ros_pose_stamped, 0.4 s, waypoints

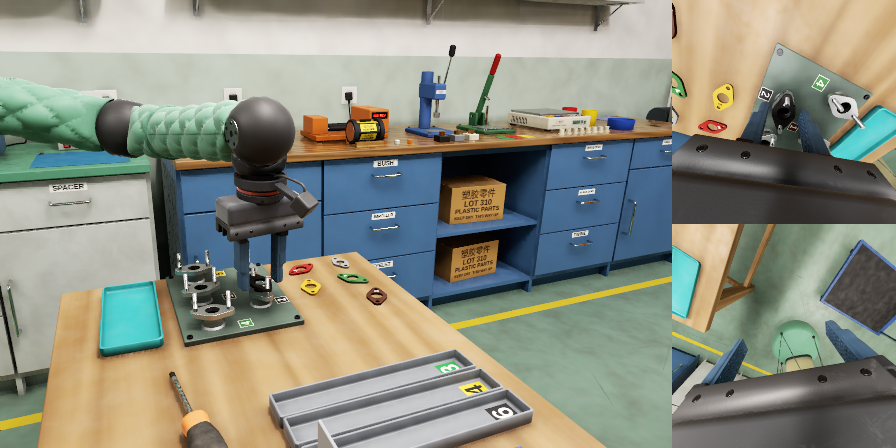R 641 -12 243, 0 0 -100, 0 -100 0, 110. L 901 373 51, -6 4 -100, -55 -84 0, 42. Camera 1257 -230 353, -35 88 -31, 93 37 1
right_pose: {position: {x: 0.6411, y: -0.0121, z: 0.2426}, orientation: {x: 1.000, y: 0.000, z: -0.001, w: 0.001}}
right_gripper: {position: 0.1100}
left_pose: {position: {x: 0.9008, y: 0.3734, z: 0.0508}, orientation: {x: -0.958, y: 0.286, z: 0.036, w: 0.010}}
left_gripper: {position: 0.0419}

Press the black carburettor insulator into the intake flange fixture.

right_pose: {position: {x: 0.6411, y: -0.0120, z: 0.2425}, orientation: {x: 1.000, y: 0.000, z: 0.000, w: 0.001}}
left_pose: {position: {x: 0.9007, y: 0.3727, z: 0.0506}, orientation: {x: -0.958, y: 0.286, z: 0.036, w: 0.010}}
left_gripper: {position: 0.0000}
